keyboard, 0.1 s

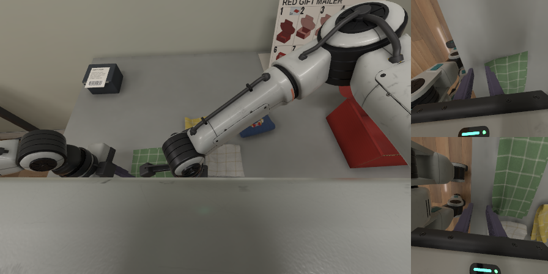R -40 533 106, 0 100 -2, 3 2 100, 35. L -243 532 112, 21 98 -3, 3 3 100, 32. Base. Head 0 62. Camera 565, 0 88 47, 100 0 0

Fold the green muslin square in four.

R> r8 k1 x1 L> r8 z3
